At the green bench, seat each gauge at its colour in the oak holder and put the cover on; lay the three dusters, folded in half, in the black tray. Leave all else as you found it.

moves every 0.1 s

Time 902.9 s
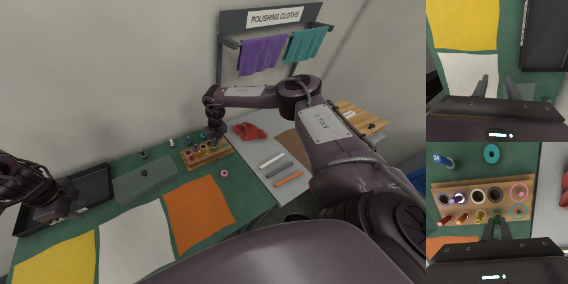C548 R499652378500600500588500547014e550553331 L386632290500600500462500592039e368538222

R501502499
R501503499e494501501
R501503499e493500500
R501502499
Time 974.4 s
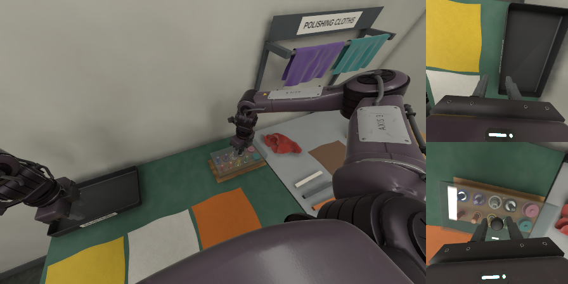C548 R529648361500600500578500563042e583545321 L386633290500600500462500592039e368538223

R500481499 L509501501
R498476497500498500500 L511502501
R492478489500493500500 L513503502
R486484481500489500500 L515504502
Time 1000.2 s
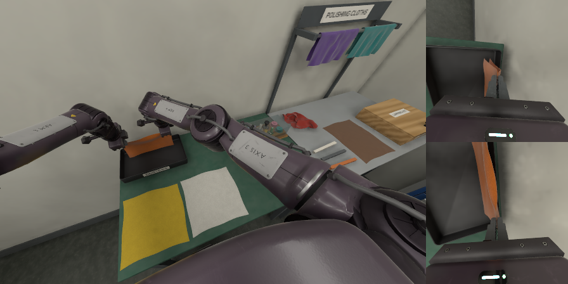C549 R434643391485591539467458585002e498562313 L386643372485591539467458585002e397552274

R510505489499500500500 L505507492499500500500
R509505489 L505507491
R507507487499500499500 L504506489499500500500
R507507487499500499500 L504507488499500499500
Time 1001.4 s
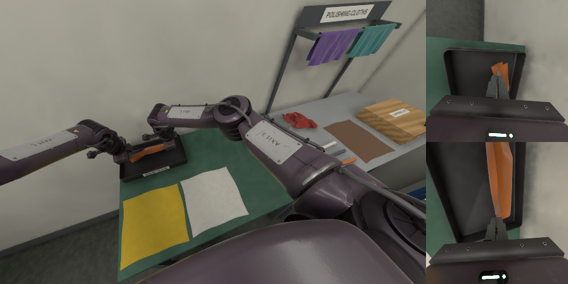C549 R440655378487593535466463586002e511561322 L391655360487593534466463587002e392554270

R506509491498500500500 L504508490
R506508491498500499500 L505509490499500500500
R506508490 L505509490499500499500
R505509489499500500500 L504508490498500499500
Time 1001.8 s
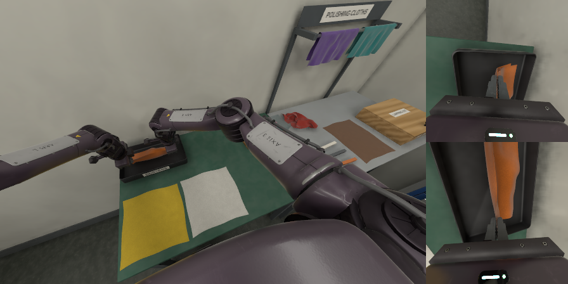C549 R441659375488594532466465587002e512563322 L392659356488594532466466587002e390555269

R505509490499500500500 L504508490
R506509491499500499500 L504509490499500500500
R506509491 L504509491499500500500
R505509490499500500500 L504508491499500500500
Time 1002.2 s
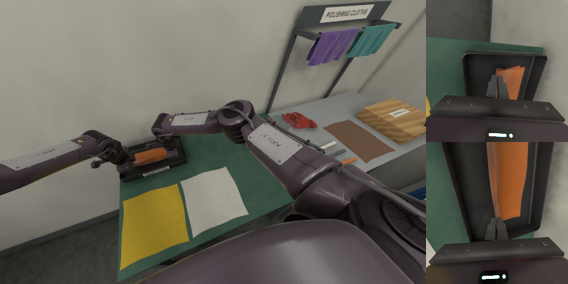C549 R443663371488594531466467588002e513565323 L394663352489595531466467588002e390557268

R505508491498500500500 L504508491499500500500
R505507492 L504507492499500500500
R504506493 L504506493
R504506494 L503505494
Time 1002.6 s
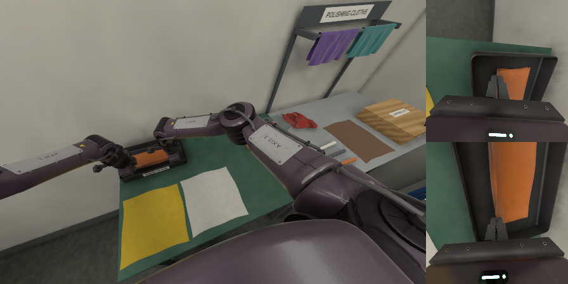C549 R444667368488595530466468588002e515567323 L395667349489595529466468589002e389559267

R504505494 L503504494
R503504495 L502503495499500500500
R503502496499500499500 L502502496e502508501
L502501497
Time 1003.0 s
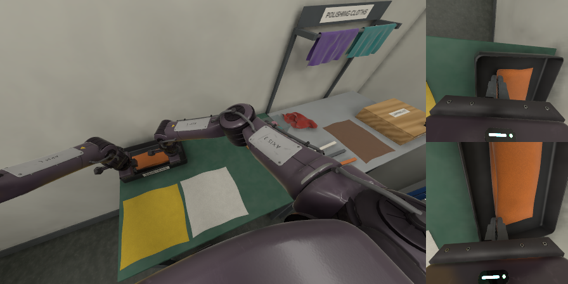C549 R444669366489595529465469589002e515568323 L395669348489595529466469589002e388560267

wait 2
R502499499
hold
R503499499
R504499499
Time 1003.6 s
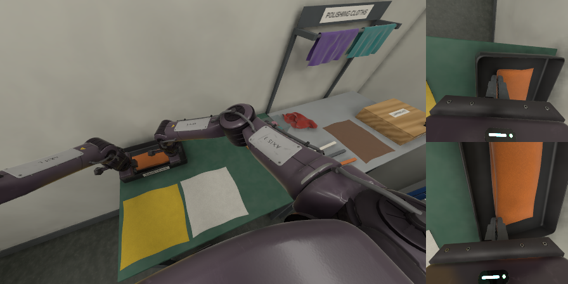C549 R445669366489595529465469589002e515568323 L396669348489595529466469589002e388561266

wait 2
L500499499
hold
R502499499501501500512 L500499499500500500512
hold
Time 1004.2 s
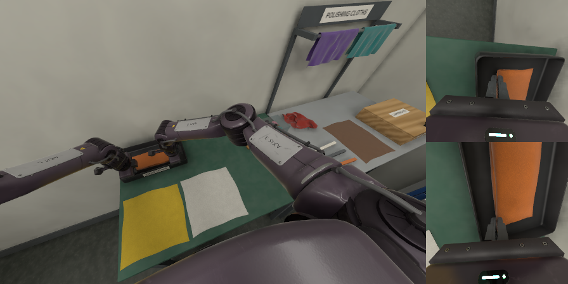C549 R445669366489595529466469589003e515568323 L395669348489595529466469589002e388561266

R502499499500500500500
hold
R501499499
hold
R502498498 L502498499
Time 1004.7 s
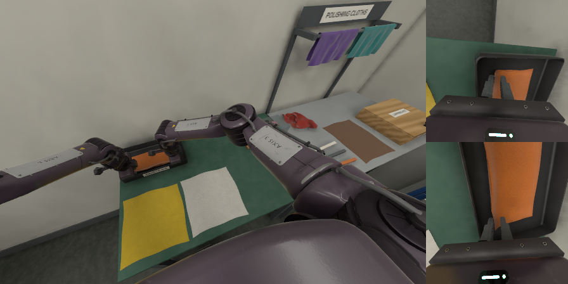C549 R445669366489595529466469589014e515568323 L395669348489595529466469589014e388561266

R502496498 L502496498
R502493498 L502493497
R502491497 L502490497
R503489495 L502489496
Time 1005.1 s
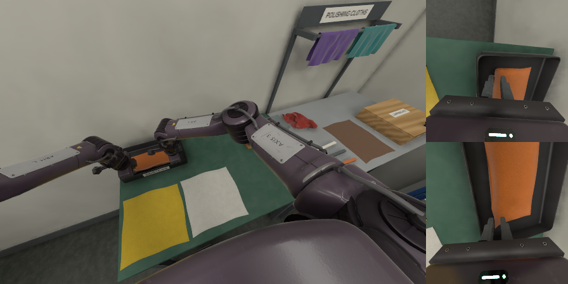C549 R445666365489595529466469589014e517566324 L396666347489595529466469589014e387559265

R503487495 L503487495
R503485495 L503485495
R503484494 L503484495
R503484494 L503484494
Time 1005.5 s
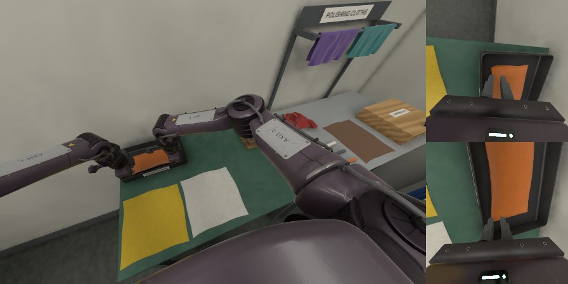C549 R446660363489595529466469589014e519563326 L396660345489595529466469589014e385556263

R504485495 L503484495
R503488496 L502488496
L502493498
R502498499
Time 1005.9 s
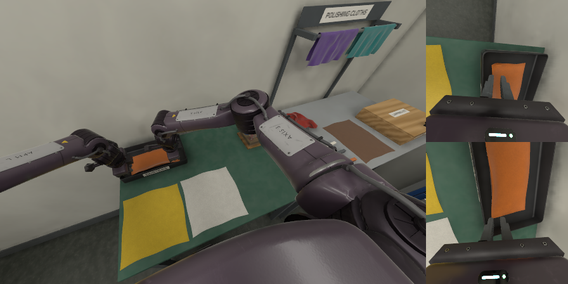C548 R447656362489595529466469589014e521560327 L397656344489595529466469589014e383553261

L501500499
hold
hold
R505499497 L505498497
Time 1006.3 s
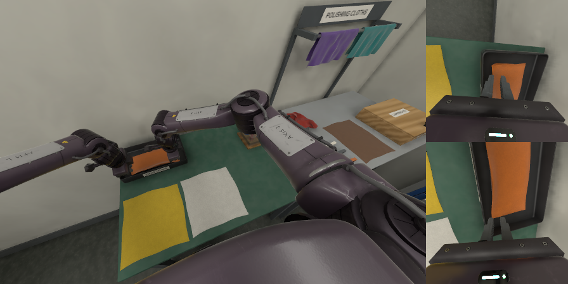C549 R447656362489595529466469589014e521560327 L397656344489595529466469589014e383553261

R509498495 L509498495
R513498494499500500500 L513497494
R515498493499500500503 L515497493499500500503
R517497491499500500500 L518497492
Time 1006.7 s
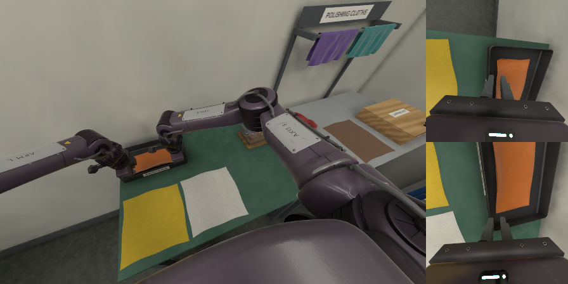C549 R452655359489595528466470589014e526559329 L402655341489595528466470589014e383553261

R520497490498500500505 L521497490498500499505
R523497488498500499500 L523497488e505497506
R526497487498500499507 L525497487498500499500
R528497486497500499500 L527497486497500499500
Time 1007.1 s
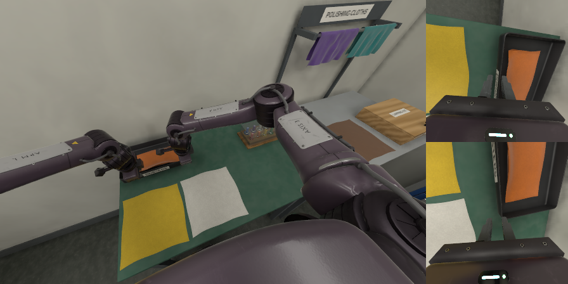C549 R462654354490596525465473590021e536558331 L412654336491596525465473590019e384551262

R529497485497500499500 L530497486497500499504
R530499484497501499500 L531499484496500499500
R530500484496501498504 L530499485496500499500
R530501485496500498500e521496500 L530500485497501499500
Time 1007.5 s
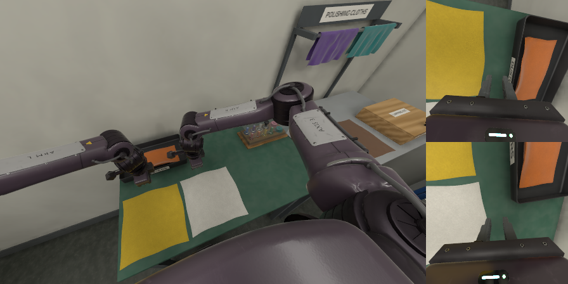C549 R475654347492598520466478591025e547557331 L425654330492598520465479591023e386552265

R530502485496500499500 L530501484497501499505
R530502484496500499500 L530502485496500498500
R530503484496500498505 L530503485496500498500
R529503485496500498500 L529503485496500499500
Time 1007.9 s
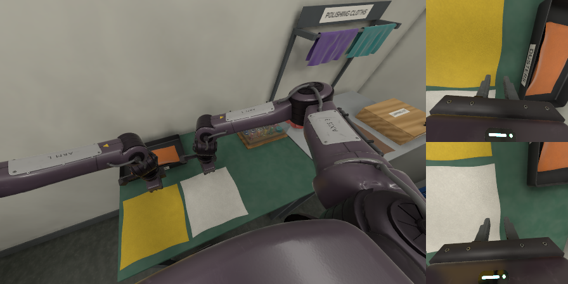C549 R488655341494599515465484592030e558557330 L438655323494599515465484592028e390554270

R529503484496500498500 L529503485496500499504
R530503484496501498500 L530503484496501498500e514502512
R529503484496501499504 L530503484497501498500e514503511
R529503485497500499500 L529502485497500499500
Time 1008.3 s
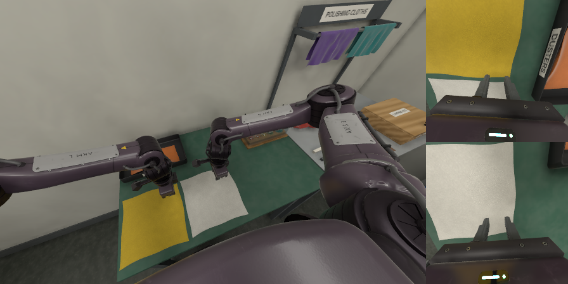C549 R501656334496600509466490594034e569557328 L451656316497600509465490593032e396555274

R529503485497500498500 L529503485496500499504
R528503485496500498500e520499492 L528504485497500499500
R526503485497500499504e520498491 L527504485497500499500
R523506487498500499500e516499492 L524506487497500499500
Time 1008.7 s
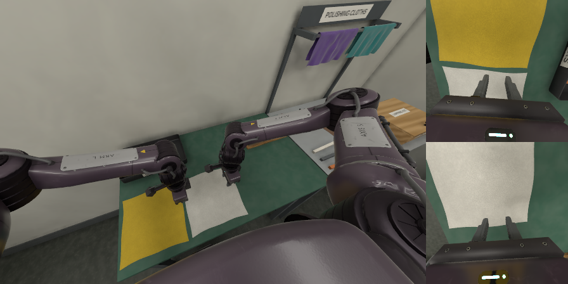C548 R513659328498600504466495594038e579557323 L464659310498600504465496594036e403559279

R520510488498500499500e513503493 L520509489498500499503
R515513491498500499500 L514513491499500499500
R510515494498500499500 L509516494499500499500
R505516496 L505516496499500499500
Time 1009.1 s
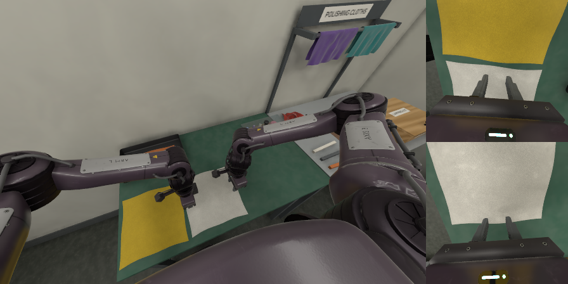C548 R519665325499600501466499594038e583558321 L469665307499600501465498594039e408563281

R502515497499501500503 L503515497499501499500
R501512497 L502513497
R501510499500500500500 L500510498500500500503
R500507499 L500507498
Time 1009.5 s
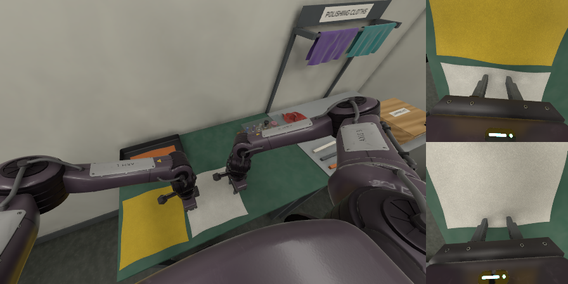C548 R520670324499600500466500594041e583561321 L470670307499600501466499594039e410567281

R499505499 L500505498
R500502498500500499500 L499503499
R500500498
R499499499500500500500
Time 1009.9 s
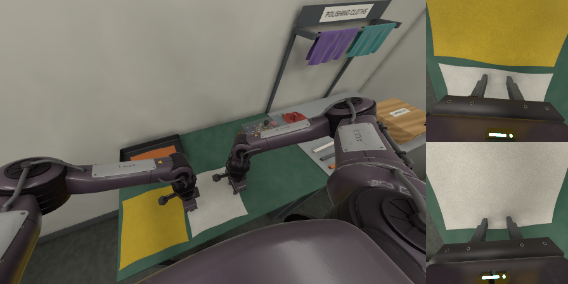C548 R519671324500600500466500594041e582562321 L470671307499600501466499594042e410568281

hold
L500499499
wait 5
R498499499 L498500499
hold
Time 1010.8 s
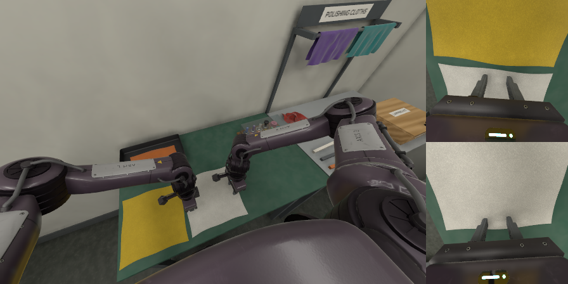C548 R519671324500600500466500594041e582562321 L470671307499600501466499594042e410568281

hold
hold
R499500498
R499501498
R499501499 L499500499
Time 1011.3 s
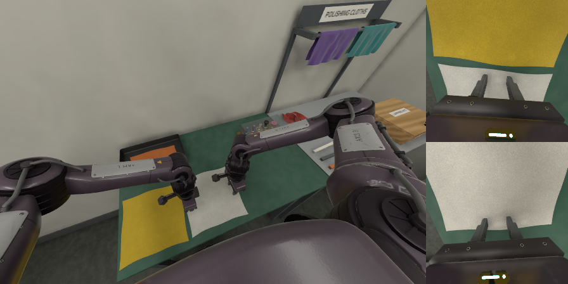C548 R519672324500600500466500594041e581562322 L470672307499600501466499594042e410568281

R500501499 L499501499
R500502499
L499500499499500500497
L499501499500500500496
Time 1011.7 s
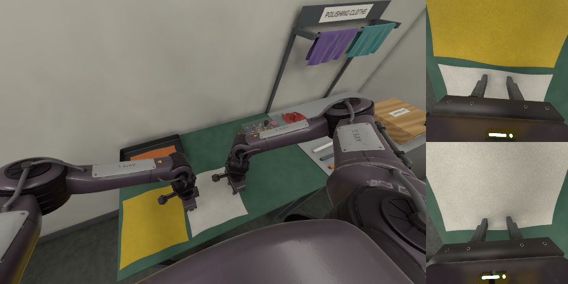C548 R519672325500600500466500594041e581562322 L470672307499600500466500594043e410568282

R500501499 L500501499500500500509
hold
hold
hold
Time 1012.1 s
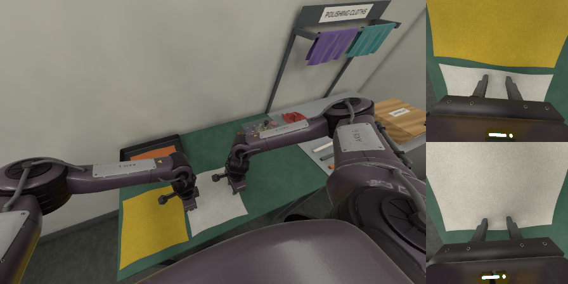C548 R519672325500600500466500594041e581562322 L470672307499600500466500594041e410568282

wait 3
R500501499500500500490 L499501498500500500490
R500501499500500500490 L499501498500500500490
R500502499500500500490 L499501499500500500490
hold
R500501499
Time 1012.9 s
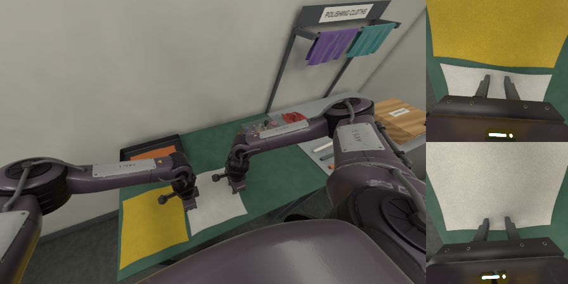C548 R519672325500600500466500594032e581562322 L470672307499600500466500594032e410568282

R500501499500500500490 L500501498501500500490
R500501499500500500490 L500501498501500500490
R500501499500500500490 L500501498500500500490
R500501499500500500490 L500501498500500500490
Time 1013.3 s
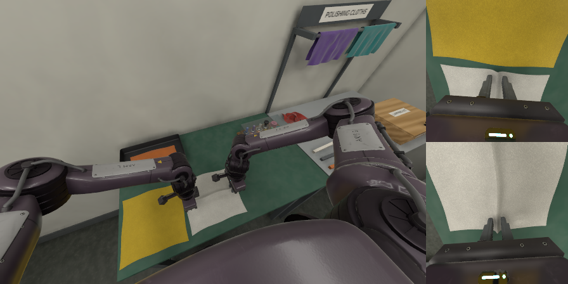C548 R519672325500600500466500594013e581562322 L470672307499600500466499594022e410568281

R500501499500500500492 L500501498500500499490
R500502499500500500493
hold
R501501498 L499502498499500500494
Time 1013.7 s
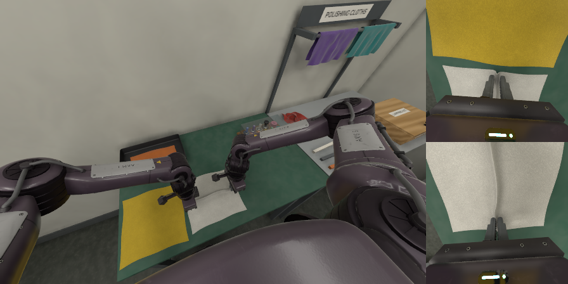C548 R519672325499600500466500594003e582562322 L470672307500600501465499594006e410568281

L499502498499500500494
L499501497500500501495
R501502498
L500501498
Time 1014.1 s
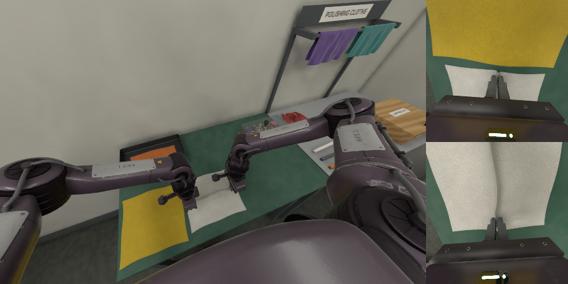C548 R519672325499600500466500594003e582562322 L470672307499600501465499594004e410568281

hold
R501501498
hold
hold
R501502498
hold
hold
R501501498
L499502498
hold
R501502498 L499501498
hold
hold
hold
R501501498
hold
L499502498
R501502498
L499501498
hold
hold
R501501498
L499502498
hold
R501502498 L499501498
hold
hold
hold
L499502498
R501501498
hold
R501502498 L499501498
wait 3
R501501498
hold
R501501498500500499495
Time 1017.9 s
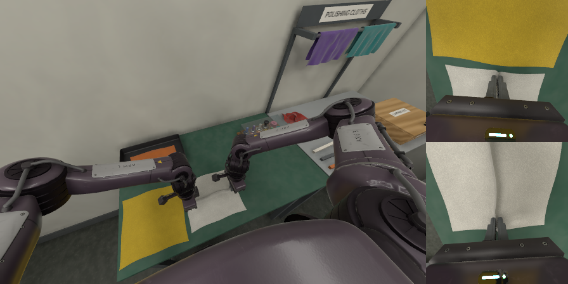C548 R519672325499600500466500594003e582562322 L470672307499600500465499594002e410569281

hold
hold
hold
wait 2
R501497498500500500500 L499497498
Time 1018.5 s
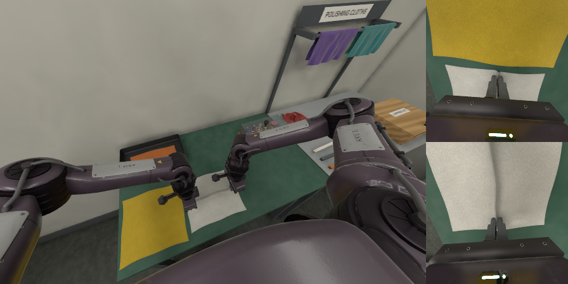C548 R519672325500600500466500594002e581562322 L470672307499600500465499594002e410569281

R501492498 L499493498
R500487499 L500488499
R500484499501500500500 L499484499501500500500
R499481499 L499480499
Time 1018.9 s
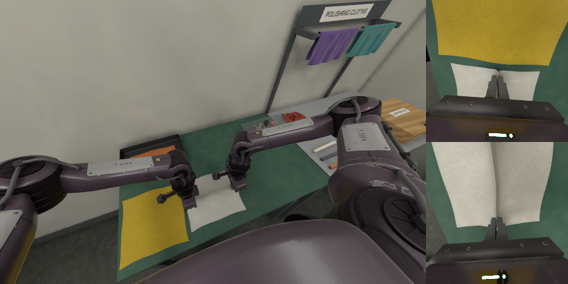C549 R519667324499600501466499594002e583560321 L470667307499600501465499594002e409566281

R499478499501500500500 L499478499501500500500
R500475499501500500500 L499475499501500501500
R500473500502500500500 L500473499501500501500e498483501
R499471500502500500500 L500471500502500501500e499471502
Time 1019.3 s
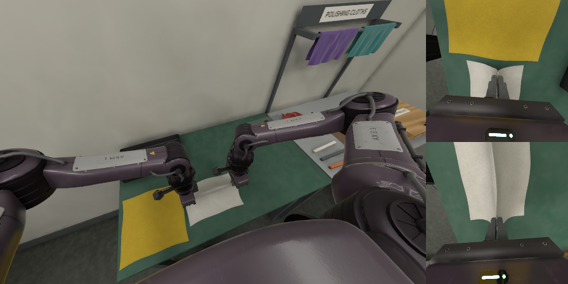C549 R519656325499600503466497594002e587556319 L470656307499600503465497594002e407560281

R499470499502500501500 L499470499502500501500
R499469499 L499470499502500501500e501467500
R499469500502500500500e504487497 L499470499e501467499
R497470500502500500500e500484499 L497470500502500501500e500471497
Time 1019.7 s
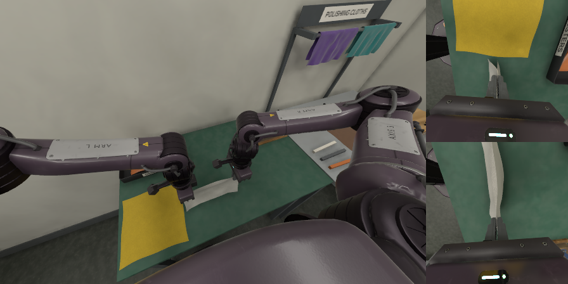C548 R518643325497600506466494594002e589551317 L469643308498600506465494594002e407546281

R493472501502500501500e497481501 L493471501502500501500e499469494
R486476504503500501500e488480506 L486476504502500501500e493474491
R479482506e479480511 L479482506503500501500e487484489
R473490509502500500500e474485514 L474490508
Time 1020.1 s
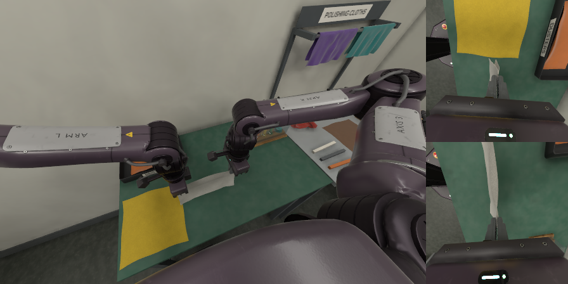C548 R513633327496600509466490594002e585543319 L464633310496599509466490593002e403535277

R471495510503499501500e473491513 L471495509502500501500
R471497509503499501500 L471497509503500501500
R471497509503500501500 L472498509503500501500
R472498509503500501500 L472498508503500501500
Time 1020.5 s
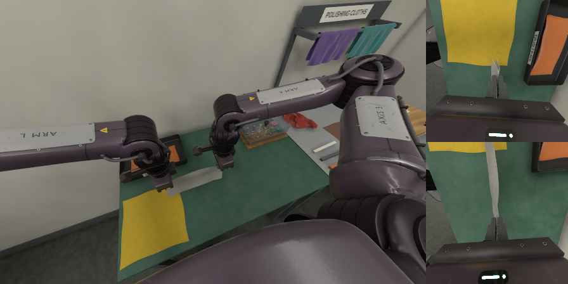C549 R501631332495599512465487593002e573540325 L452631314495599513466486593002e397534271

R471497509504500502500 L471497508504500502500
R471497509 L470498509
R471498509503500501500 L471498509503499501500
R471498509504500501500 L471498509503499501500
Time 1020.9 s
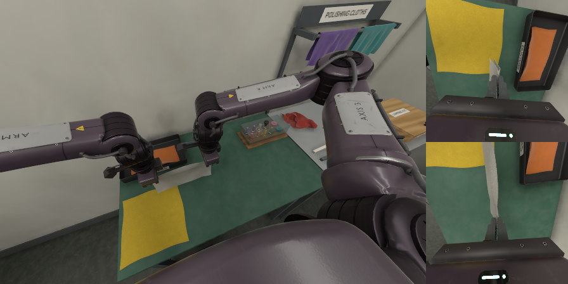C548 R488630337494598517466482592002e561539328 L439631319493598517465482592002e390534265

R472497509504500501500 L471498509503500501500
R472497510503500502500 L471497509503500501500
R472498510503499502500e475499502 L472497508503500502500
R472498509503499501500e472498501 L472498509504500502500
